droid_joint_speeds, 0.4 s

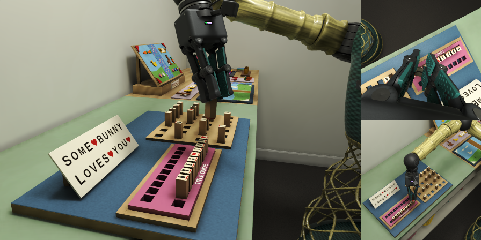R joints 107 14 83 86 -56 -70 -44, 719 215 938, -17 39 -90, 93 36 -1, 15. Torso joints 461. Camera 866 703 1036, -16 -94 -30, -99 16 1

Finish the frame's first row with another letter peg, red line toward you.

[0.11, -0.41, -0.23, -0.39, -0.16, 0.38, 1.03, 0.93, 0.002]
